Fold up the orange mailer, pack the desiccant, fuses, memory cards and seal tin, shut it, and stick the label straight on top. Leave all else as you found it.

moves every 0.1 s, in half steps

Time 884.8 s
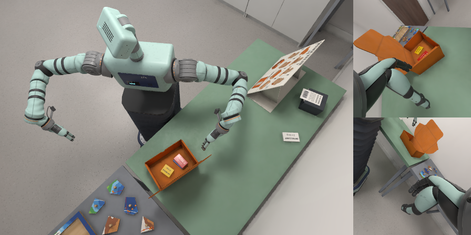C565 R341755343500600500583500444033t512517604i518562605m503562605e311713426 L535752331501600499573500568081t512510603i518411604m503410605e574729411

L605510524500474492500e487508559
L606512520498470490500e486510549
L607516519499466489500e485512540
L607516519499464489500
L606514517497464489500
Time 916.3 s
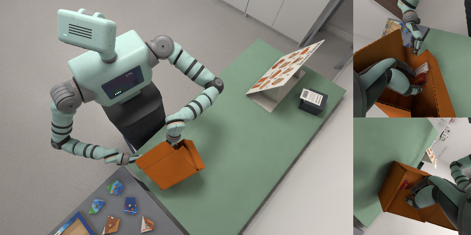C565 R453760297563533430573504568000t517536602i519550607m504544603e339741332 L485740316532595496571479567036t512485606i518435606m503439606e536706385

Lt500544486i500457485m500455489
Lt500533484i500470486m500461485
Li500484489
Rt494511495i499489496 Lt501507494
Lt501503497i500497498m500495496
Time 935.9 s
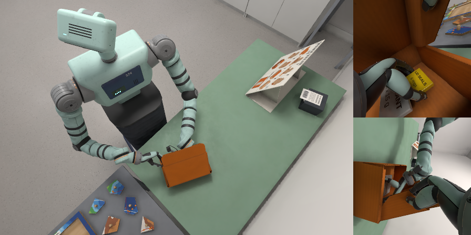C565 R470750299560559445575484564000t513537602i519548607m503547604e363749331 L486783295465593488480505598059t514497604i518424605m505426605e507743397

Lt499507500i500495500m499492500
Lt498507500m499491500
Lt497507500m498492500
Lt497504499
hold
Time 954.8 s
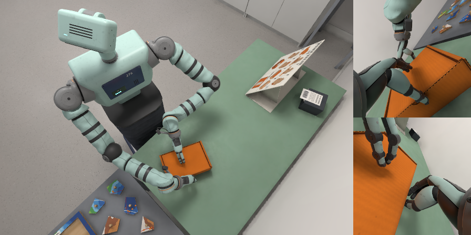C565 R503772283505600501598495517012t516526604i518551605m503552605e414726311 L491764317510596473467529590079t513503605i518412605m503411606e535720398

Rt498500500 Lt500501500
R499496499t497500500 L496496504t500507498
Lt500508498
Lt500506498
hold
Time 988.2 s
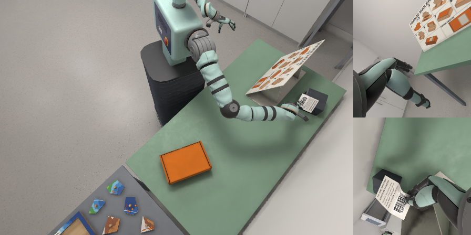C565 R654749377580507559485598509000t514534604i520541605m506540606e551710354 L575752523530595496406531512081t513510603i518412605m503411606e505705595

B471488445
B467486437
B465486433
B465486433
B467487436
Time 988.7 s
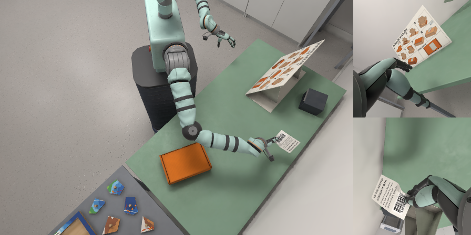C565 R610749326592506538488598513000t514534604i520541605m506540606e507710331 L569751487529595489411531535081t513510603i518412605m503411606e520705576

B472489445
B478491457
B485494472
B493497487
B496496490
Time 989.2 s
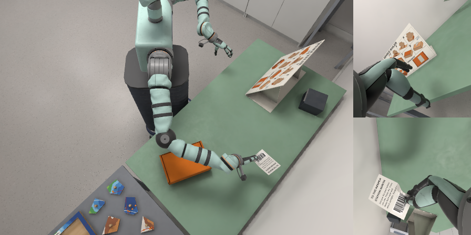C565 R584749307596506527490599514000t514534604i520541605m506540606e479710322 L563751472528595486416531545081t513510603i518412605m503411606e526704563

B494491480
B490484465
Rt502517493i496491496m498492495 B485478451
B480474440
B478472434
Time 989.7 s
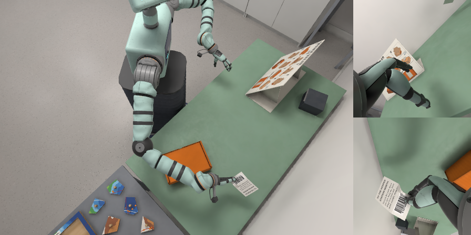C565 R550749277599506509492598516000t513533604i517541605m506540605e452710313 L557751443524595481425531559081t513510603i518412605m503411606e535705543

B478471432
Rt504517493i500492497 B479472435
B481475441
B484479451
B489485464
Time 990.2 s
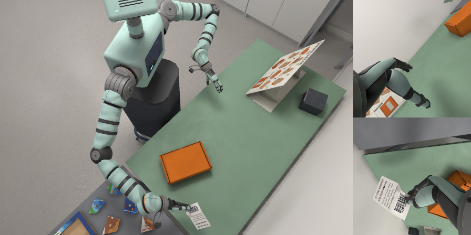C565 R498749250599506487496598517000t514533604i518541605m506540605e409710306 L542751410520595476440531574081t513510603i518412605m503411606e543704511

B494492480
B498495490
B499493486
B499486472
B499478457
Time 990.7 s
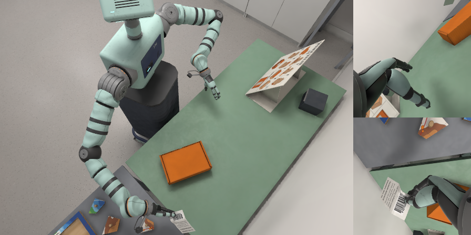C565 R481748243598507479497599517000t514533604i518541605m506540605e395710305 L538752399517595474446531578081t513510603i518412605m503411606e545705498

B498471445
B497467437
B497465433
B497465433
B496468438
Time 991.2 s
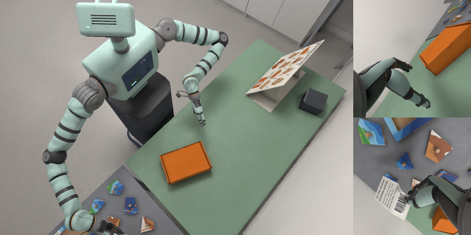C565 R428750224591506458501598518000t514533604i518541605m506540605e357710305 L519751363512595472465531589081t513510603i518412605m503411606e549705457

Rt503518492i498493497m498491494 B497472446
B498479458
B499486473
Rm499493495 B500494489
hold
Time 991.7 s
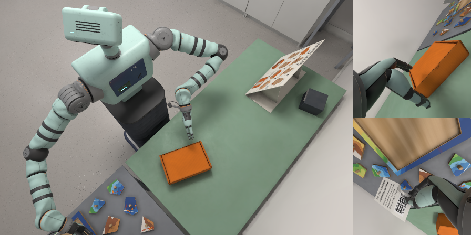C565 R395750219584506446504598517000t514533604i517541605m505539604e336710309 L504751345508595470477531592081t513510603i518412605m503411606e547704434

hold
hold
hold
hold
hold
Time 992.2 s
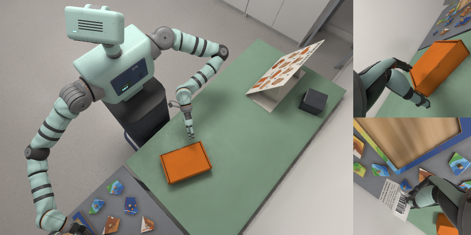C565 R396749219584506446504598517000t514533604i517541605m506539604e337710309 L504751345508595470477531592081t513510603i518412605m503411606e547705434

hold
hold
hold
Rt502518492m498492496
hold
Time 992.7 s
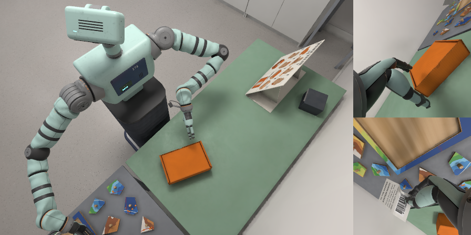C565 R396749219584506446504598517000t514533604i517541605m505539604e337710309 L505751346508595470477531592081t513510603i518412605m503411606e547705434

hold
Rm499494496
hold
hold
hold
hold
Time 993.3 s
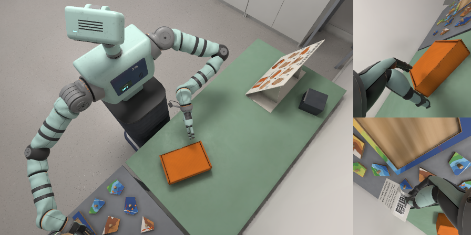C565 R396749219584506446504598517000t514533604i517541605m505538604e337710309 L505751345508595470477531592081t513510603i518412605m503411606e547705434

Rt502518492i500492497m499495497
hold
hold
Rt501518492m501498499
hold
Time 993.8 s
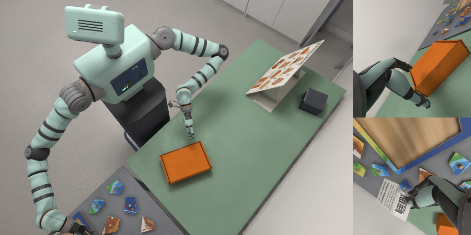C565 R396749219584506446504598517000t514534604i518542605m502539605e337710309 L505751345508595470477531592081t513510603i518412605m503411606e547705434

hold
Rm501495498
hold
hold
hold
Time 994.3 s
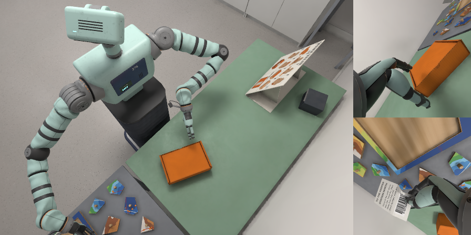C565 R396749219584506446504598517000t513534604i518542605m503540606e337710309 L505751345508595470477531592081t513510603i518412605m503411606e547705434

hold
hold
hold
hold
hold
hold
hold
Rt500517493m501494497
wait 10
Rm501494496
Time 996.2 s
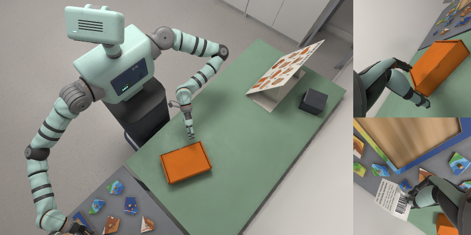C565 R396749219584506446504598517000t513534604i518542605m503540606e337710309 L505751345508595470477531592081t513510603i518412605m503411606e547705434

hold
hold
hold
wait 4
Rt500517493m501493496
hold
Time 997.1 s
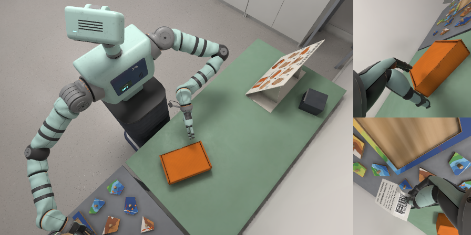C565 R396749219584506446504598517000t513534604i518542605m505540605e337710309 L505751345508595470477531592081t513510603i518412605m503411606e547705434

R511496512499498501500 L504498501500504500500t500491502i500504501m500504500
R537494539499496507500m499491494 L518500498503514497500t500485502i500510501m500509500
R560494565501492514500 L532500494504522496500t500484501i500511500m500511500
R570492574499490516500 L538498494504524496500t500488500m500511500
R572492576499490516500m500493496 L539498495504526496500t500491500i500507499m500511500
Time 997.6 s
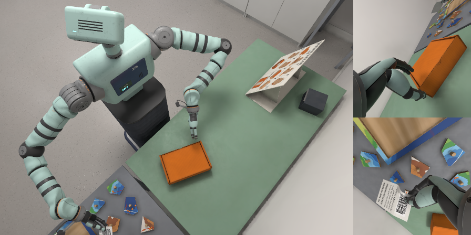C565 R410749233586514451493598516000t513534604i518542605m503539605e333706310 L512752344506596472494529596057t513493605i518425605m503423606e550697436

R572494576499490516500e499476489 L538500494504526496500i500511500m500512500
R572496576499490516500m501495497e508486485 L536500492504526496500t500492500i500512500m500512500
R570494574499490516500e516490479 L535498491507526495500t500493499i500502500m500500499
R572492573499490516500e523494475 L533498490507524495500t500501500i500499500m500499500
R572494573499490516500e531502472 L530500487504524496500t500498500i500502500m500503500
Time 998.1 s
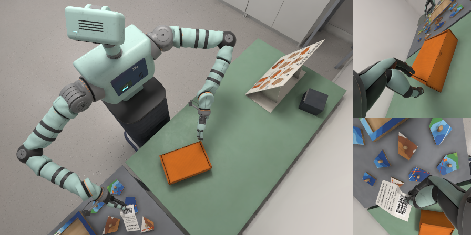C565 R430749253586527458476596514000t513534604i518542605m503540605e336701306 L521753341504597475519523595042t513486605i518432605m503431605e552683434

R570494574499490516500e540510471 L528498487504526496500t500492499i500509499m500506499
R570494574501490517500t500517493m501493496 L523498483504526496500t499500500i500501500m500501500
R570494574502490515500 L522500479505526494500t500499500i500501500m500501500
R570496574501490514500 L519500479507524495500t500503500m500501500
R572494573499490516500 L516498477507524495500
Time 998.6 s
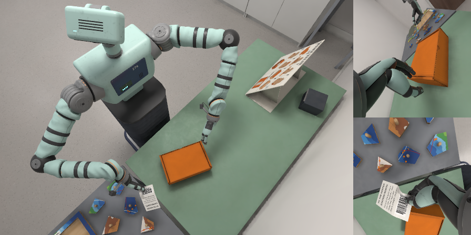C565 R450749273585540465461591511000t513534604i518542605m503540605e349706297 L528754335503598479543518588035t513484604i518437605m503436605e550668420

R572494573499490516500 L513498474505526494500
R570494574499490516500 L510498471505526494500m500501500
R570494574501490517500 L507498468504524496500
R570494574501492517500e612498472 L505498467504524496500
R572494576499492516500e619474470 L502500464505526494500
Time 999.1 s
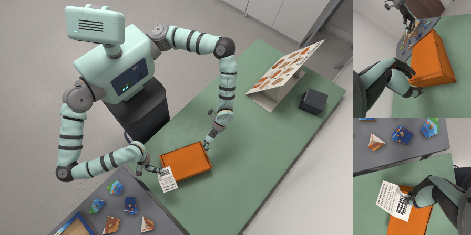C565 R468749291581552471448585507000t513534604i518542605m503540605e376709288 L530754327503598482562513577035t513485604i518437605m503437605e541659400

R573494574501490514500e623458477 L500500465505526494500e469510445
R572494573502490515500e625452487 L500498465505524494500e475520456
R570494574501490517500e629448501 L501500466505524494500e475528459
R570494574501490517500e627446515 L501500466503524494500e475534459
R560492565501492514500e606460523 L501498469503522494500e477534466
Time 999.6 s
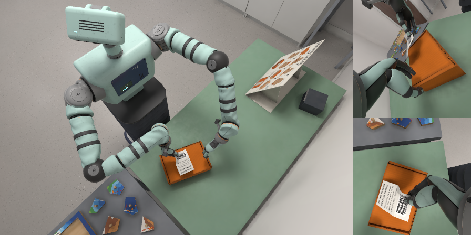C565 R490748313573564478434575501000t513534604i518542605m503540605e411695286 L531755315504599486581505558035t513485604i518437605m503437605e533664387

R532494537e555484517 L498498485503512497500e488526481
R508496512
R497496503500498500500
L496498502
L499498501
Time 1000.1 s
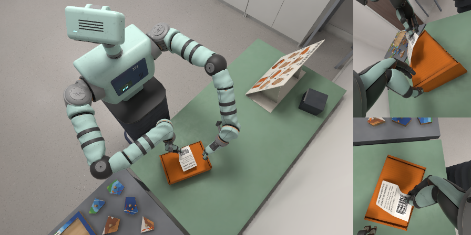C565 R492748316572566479433574500000t513534604i518542605m503540605e419693288 L531755314504599487583504556035t513485604i518437605m503437605e532667385

hold
hold
R500498500 L500496503
R499498499
hold
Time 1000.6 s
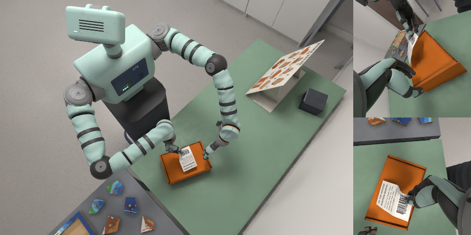C565 R493748316572566479432574500000t513534604i518542605m503540605e419693288 L531755314504599487583504556035t513485604i518437605m503437605e532667385

hold
R500524500494510500500e516502506
R501550499493518502500e526504513
R501542501506512505500e515502508
R499526504523502507500e496508502
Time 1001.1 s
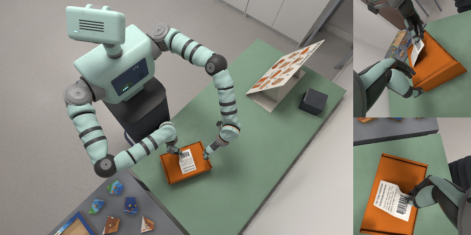C565 R493757316568569475431572508000t513534604i518542605m503540605e422693290 L531755314504599487583504556035t513485604i518437605m503437605e532667385

R497520503532500510500e486520498
R497516500530500511500
R497508500519500506500
R499498501507500501500
hold
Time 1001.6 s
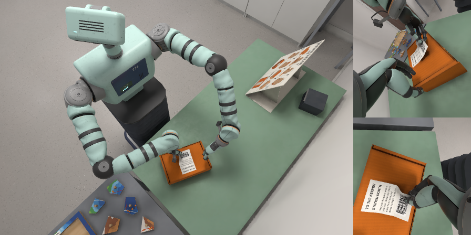C565 R493761316564576488427565521000t513534604i518542605m503540605e419697289 L531755314504599487583504556035t513485604i518437605m503437605e532667385

hold
hold
hold
R496498502
hold
hold
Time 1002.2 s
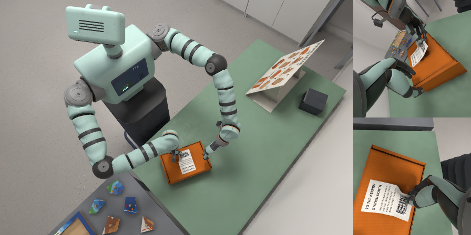C565 R492761316564576488427565520000t513534604i518542605m503540605e419697289 L531755314504599487583504556035t513485604i518437605m503437605e532667385

hold
L465500485e492510490
L430504467e485518481
L419504459
L419502459
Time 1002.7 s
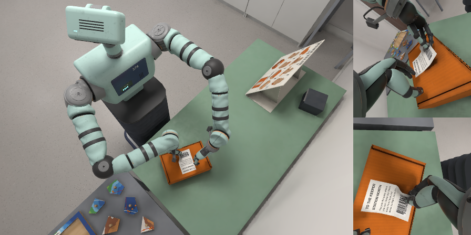C565 R492761316564576488427565520000t513534604i518542605m503540605e419697289 L517756307504599487583504556035t513485604i518437605m503437605e529668381

L420506460
L426510463499502499500
L448522474
L471534487499500501500
L487528496
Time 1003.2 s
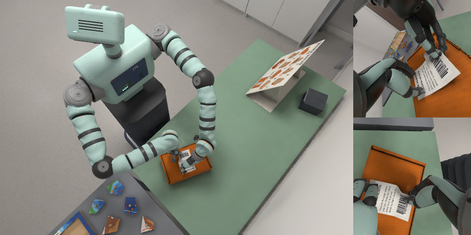C565 R492761316564576488427565520000t513534604i518542605m503540605e419697289 L503763299504599487583504555035t513485604i518437605m503437605e519674373

L496516502
R500496503m501492495 L499512504
L499510504
hold
Ri499492497m500490494 L500508503
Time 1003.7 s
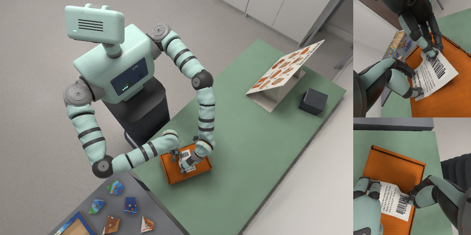C565 R492761316564576488427565520000t513534604i518542605m505540605e419697289 L502764299505599487583503555035t512485604i518437605m503437605e519677373

Lt501500501
hold
Rt499513495i500494498m501493496
Rt500504499i500498500m501498499
R499496504t500499500i500501500m500501500
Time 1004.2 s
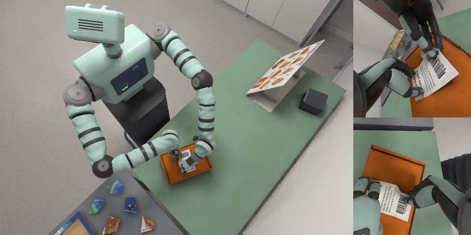C565 R492761316564576488427565520000t513533605i518541605m505541606e419697289 L503764299505599487583503555035t512484604i518437605m503437605e518677372

Rt500499500m499501500
Rt500498500i500503501m500502500
Rt500499499i500506501m500502499
Rt500495499i500510500m500509500
Rt500490500i500515500m500512500
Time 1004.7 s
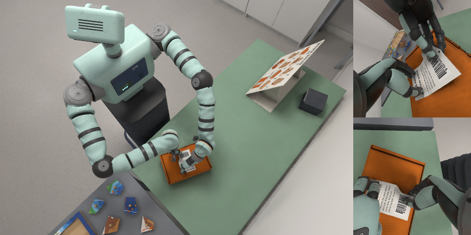C565 R492760316564576488427565520004t513529604i517545606m504547606e419697289 L503764299505599487583503555035t513484604i518437605m503437605e518677372

Rt500492500i500517498m499513499
Rt500496500m499507499
Ri500502500m499502500
Rt500501500i500497501m500499500
Ri500495501
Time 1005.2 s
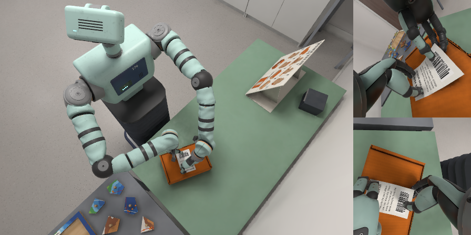C565 R492760317564576488427565520019t513524604i518557605m503555605e419697289 L503764299505599487583503555035t512484604i518437605m503437605e518677372

Lt501501501
Rm500499500
hold
R500496500
R499496501
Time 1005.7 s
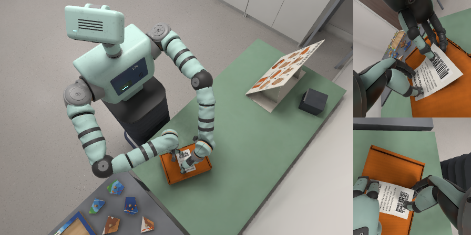C565 R492760317564576488427565520018t513524604i518554605m503554605e419697289 L503764299505599487583503555035t512484605i518437605m503437605e518677372

hold
L500510503
Lt501502500
hold
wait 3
R501498501
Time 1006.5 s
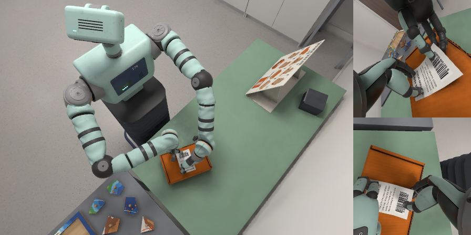C565 R492760317564576488427565520018t513524604i518554605m503554605e419697289 L502764299505599487583503555035t512485604i518437605m503437605e518677372

Lt502501500
hold
hold
R494492513
R487486526
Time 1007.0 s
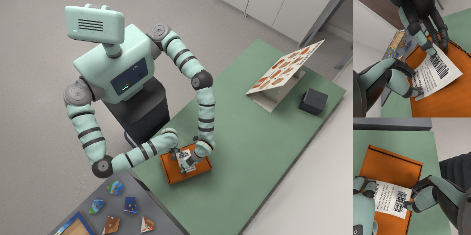C565 R491759319564576488427565520018t513524604i518554605m503554605e419696289 L503764299505599487583503555035t513485604i518437605m503437605e518677372

R486484530
R480484531
R454478521
R428472508 L500506503t502501501
R415472496 L497494506
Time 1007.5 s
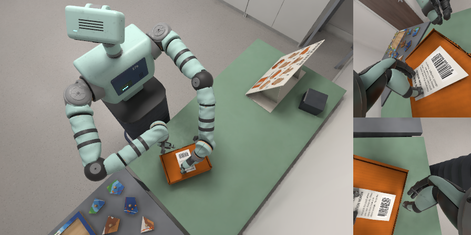C565 R479753324564576488427565520017t513524604i518554605m503554605e413694286 L503764299505599487583503555035t513484604i518437605m503437605e518677372

R414476485 L495480514t502502501
R418482472 L488476537t501501500
R420488460 L482482556t499499500
R423492454 L485496543
R430494455 L494510522
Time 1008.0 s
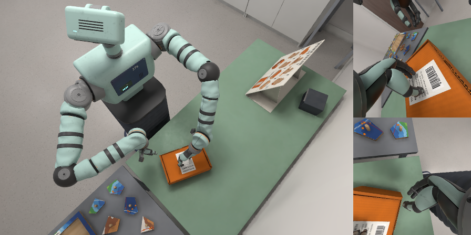C565 R456750314564576488427565520017t513524604i518554605m503554605e388687281 L499762308504599486583504555035t513485605i518437605m503437605e524669377

R458496472 L498522509
R487498491 L499524507
L502514507
L500510508
Lt501501500
